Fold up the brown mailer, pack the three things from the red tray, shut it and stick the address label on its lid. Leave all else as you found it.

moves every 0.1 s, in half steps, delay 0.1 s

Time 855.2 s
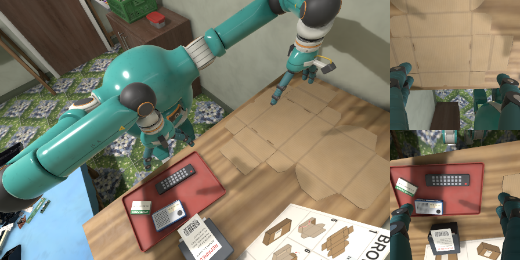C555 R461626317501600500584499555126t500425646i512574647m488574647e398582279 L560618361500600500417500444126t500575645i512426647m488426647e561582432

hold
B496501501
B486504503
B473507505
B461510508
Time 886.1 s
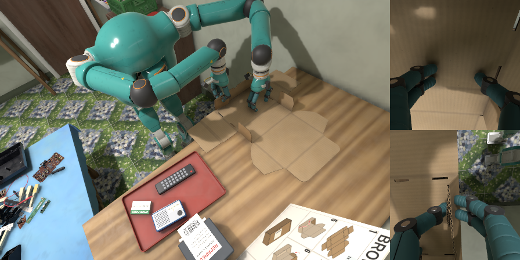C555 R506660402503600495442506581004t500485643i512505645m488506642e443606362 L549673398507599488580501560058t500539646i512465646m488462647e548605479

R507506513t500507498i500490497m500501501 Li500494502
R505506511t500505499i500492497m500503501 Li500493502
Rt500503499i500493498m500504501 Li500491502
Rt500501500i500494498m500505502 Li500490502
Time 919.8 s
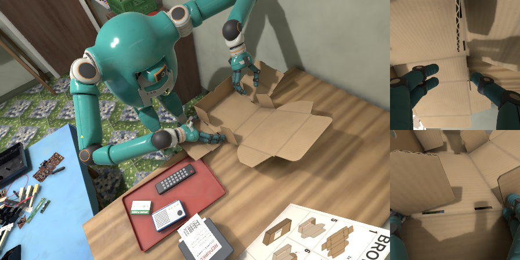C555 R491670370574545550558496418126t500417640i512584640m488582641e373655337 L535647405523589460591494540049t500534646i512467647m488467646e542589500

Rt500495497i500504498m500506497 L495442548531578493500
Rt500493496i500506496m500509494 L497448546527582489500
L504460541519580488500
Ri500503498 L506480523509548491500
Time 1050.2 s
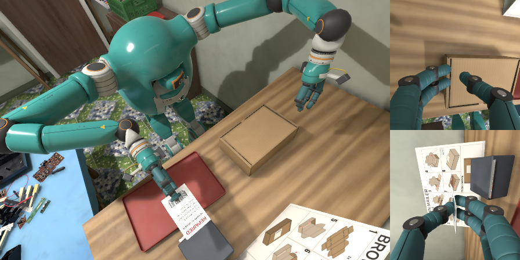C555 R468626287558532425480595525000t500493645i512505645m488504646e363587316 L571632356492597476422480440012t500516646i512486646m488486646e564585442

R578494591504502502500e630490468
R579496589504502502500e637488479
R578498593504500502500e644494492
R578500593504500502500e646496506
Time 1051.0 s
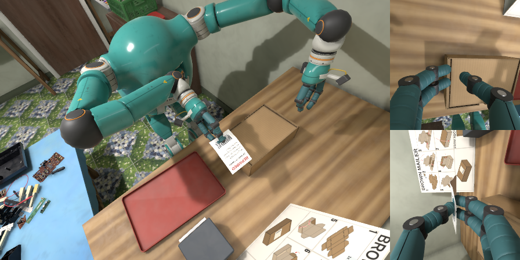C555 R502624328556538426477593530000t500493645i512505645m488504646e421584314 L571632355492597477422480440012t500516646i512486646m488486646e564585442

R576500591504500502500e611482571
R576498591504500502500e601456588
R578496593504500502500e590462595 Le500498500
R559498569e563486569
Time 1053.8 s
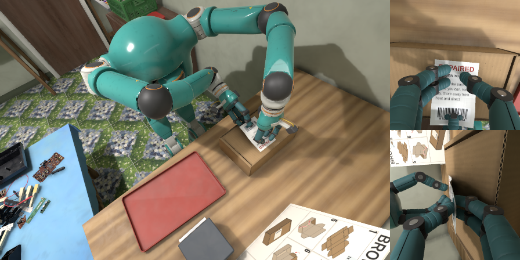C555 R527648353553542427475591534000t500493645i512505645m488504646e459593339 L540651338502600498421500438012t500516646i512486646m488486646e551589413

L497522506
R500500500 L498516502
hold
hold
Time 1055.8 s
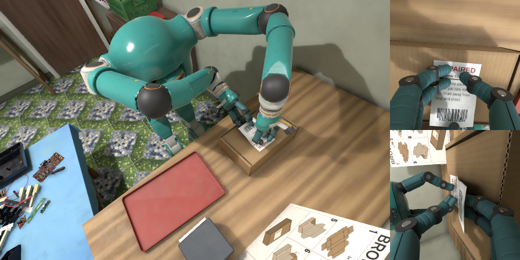C555 R527647353553542427475591534019t500483645i512518647m488520647e459593339 L539653339502600497421500438012t500515646i512486647m488486647e552590414

R491496509m500497500 Lm500497502
R486500519m500495499
R479500528i500496498e510490517 Li500498501
R473502539i500496499m500495499e515476528 Li500497501
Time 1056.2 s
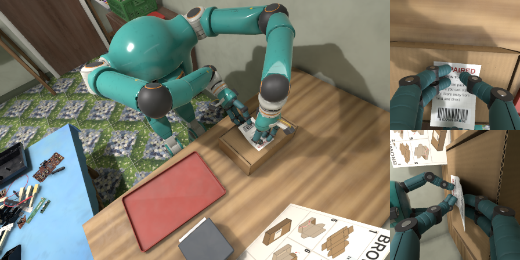C555 R525647355553542426476591534020t500483645i512520648m488520648e459593339 L539653339502600497421500438012t500515646i512486647m488487647e552590414

R469502547i500496499m500495498e520472538 Lm500496501
R476502534m500498499e515480530 Lt500502500
R490502513i500499500
Rm500501500
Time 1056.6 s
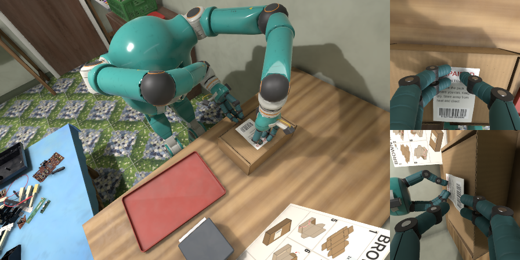C555 R519647363554542427476591534015t500483645i512516647m488515646e462588345 L539653339502600497421500438012t500516645i512486647m488487646e552590414

hold
Lm500495502
Li500497501
hold
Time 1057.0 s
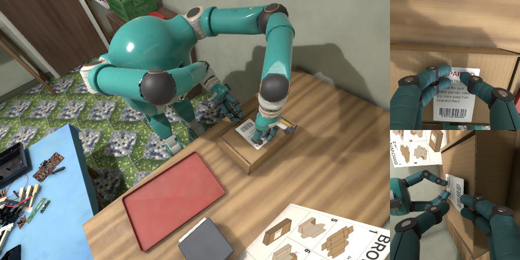C555 R519647363553542427475591534016t500483645i512516647m488516646e462587346 L539653339502600497421500438012t500516645i512486646m488487646e552590414

R502502500
Lm500494502
Lt500501501i500496501
hold
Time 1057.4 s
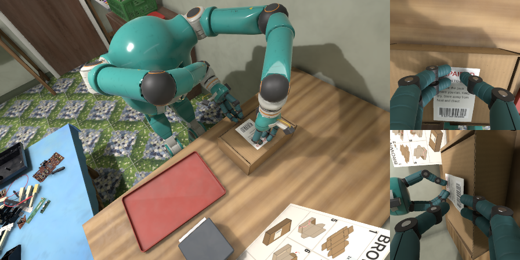C555 R519647363553542427475591534016t500483645i512516647m488516646e463588346 L539653339502600497421500438012t500516645i512486646m488486646e552590414

Lm500494502
R500504502 L504512500t500507501i500492501m500489501
R482516518504498502500e506484517 L504502500t500515501i500484501m500481501
R462530534506496505500e514476536 L504490502t500517501i500483501m500480501
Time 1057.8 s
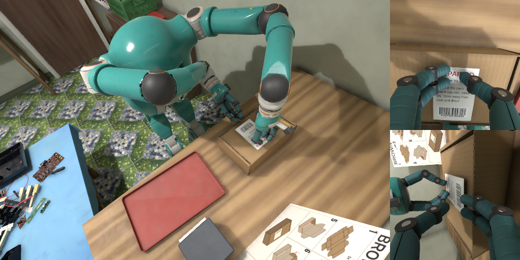C555 R519648364553542427475591534016t500483645i512516647m488516646e463588346 L539653339502600497421500438016t500517645i512484646m488483646e552590414

R457538540506498505500e519480544 L499488506500498500500t500513500i500485500m500484500
R462546536506498505500e521486549 L493490511500496500500t500501500i500498500m500499500
R480550516e519492546 L495494506t500496500i500504500m500506500
R496554498e516504536 L500504500t500495500i500506500m500508500
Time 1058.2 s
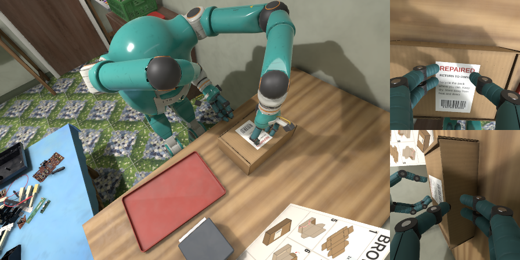C555 R511657371554546430472589537016t500483645i512516647m488516646e466583355 L538651341502600497422500437045t500530646i512469647m488468647e553588415

R510536483e507508513 L502514498i500505500
R516514480e497498494 L500516500
R512504485 L490514513
L481508524m500501500
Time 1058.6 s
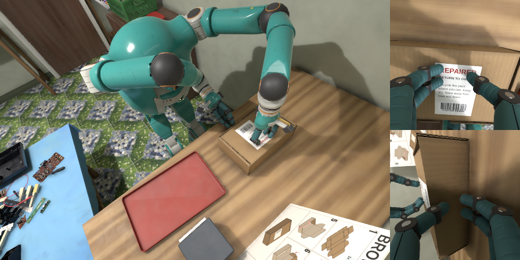C555 R513663368554547430472588537016t500483645i512516647m488516646e468584358 L538653341502600497422500437034t500526646i512475647m488474647e553589415

L479506530
L476506532i500499500
L476506532
L478506532t500500499
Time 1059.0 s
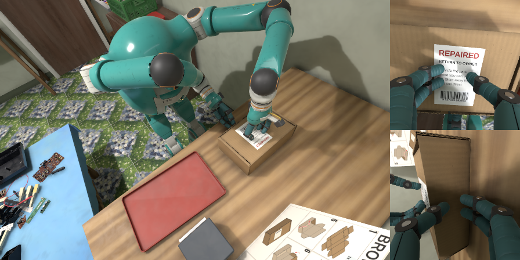C555 R513664368554547430472588537016t500483645i512516647m488516646e468584358 L533653348502600497422500437033t500526646i512476647m488476647e556588420

L476504532
L476504532e506488517
L477504530i500499500
L479504528
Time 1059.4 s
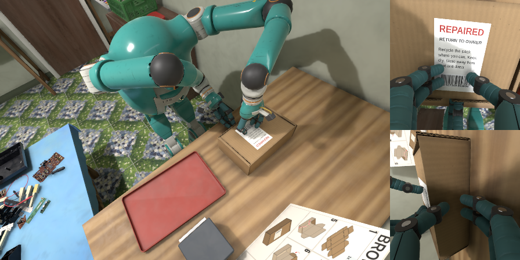C555 R513663368554547430472588537016t500483645i512516647m488516646e468584358 L529654354502600497422500437033t500526645i512475646m488476646e557587422

L488504519m500499500
hold
L500504500m500498500
Lt500500501m500498501
hold
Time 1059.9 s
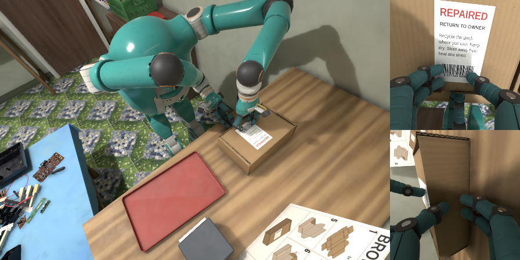C555 R513663368554547430472588537016t500483645i512516647m488516646e468584358 L526654357502600498422500437034t500526645i512475646m488476646e558586424

Lm500498501
Li500500501
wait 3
R500500500 Lm500498501
hold
Lt500500499
hold
R490480503506498505500t500491500i500509500m500509500 L501482508t500508500i500491500m500489500
R473446507517496510500t500483500i500517500m500517500 L504442521496500502500t500516501i500480500m500478500
R468418496530496517500t500479500i500521500m500521500 L520416534490500501500t500517500m500481499
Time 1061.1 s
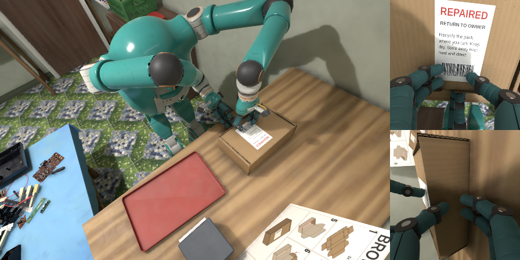C555 R512662368553549431470587539018t500482645i512517647m488517646e467582357 L526653357502600498422500437036t500527645i512474647m488473647e558585425

R475406475540496525500 L547424551488502503500t500512500i500489500m500490500
R482404460543494527500 L566438558485502504500
R485402454545492527500 L576446561483502504500m500501500
R488424464536494520500 L574448561483502504500e510490612
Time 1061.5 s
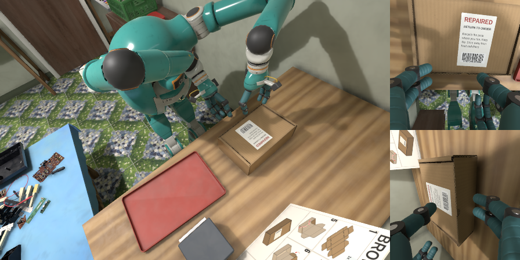C555 R506643365546573450456568559058t500462645i512536647m488537646e445565338 L535636367500599488422493438070t500543646i512457647m488456647e563580444

R494462483519498508500 L574444563483500504500
R500492496 L559456549488500503500
L530482523
hold
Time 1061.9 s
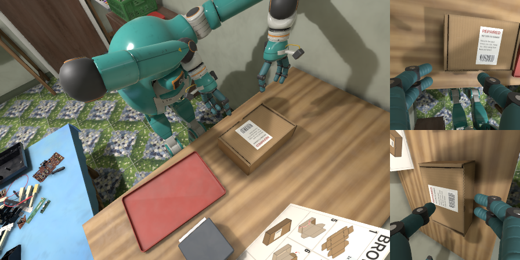C555 R504633361541584465449553568060t500461645i512538647m488538646e432562329 L551625380497597476422483440070t500544646i512457647m488457647e564579467

R498500498500500500500
hold
hold
hold
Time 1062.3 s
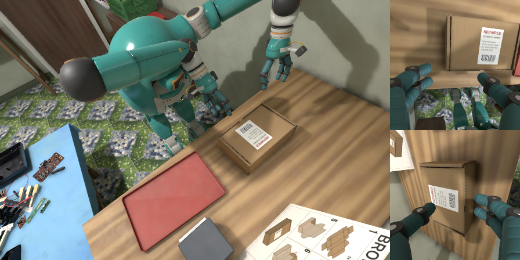C555 R504633360541584465449553568060t500461645i512538647m488538646e432562329 L551624380497597476422483440070t500544646i512457647m488457647e564579467

L500502500
hold
hold
hold
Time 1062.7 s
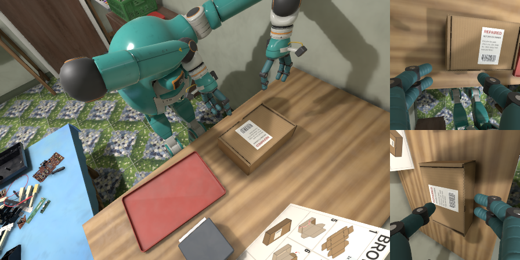C555 R504633361541584465449553568060t500461645i512538647m488538646e432562329 L551625380497597476422483440070t500544646i512457647m488457647e564579467

hold
hold
hold
hold
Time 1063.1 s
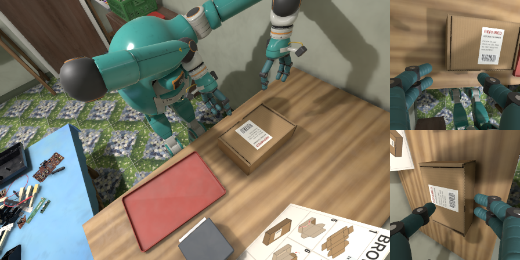C555 R504633361541584465449553567060t500461645i512538647m488538646e432562330 L551625380497597476422483440070t500544646i512457647m488457647e564579467

done
